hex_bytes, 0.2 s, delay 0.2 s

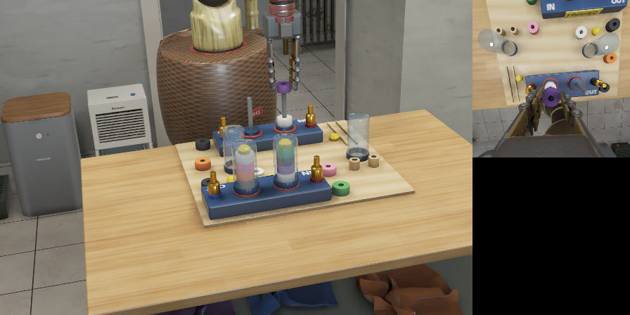R 89 588 1646, 0 100 -1, -98 0 -18, 38. Base. Camera 769, -2 44 90, 100 6 0

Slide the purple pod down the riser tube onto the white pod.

81280383A800800800BB4800800800
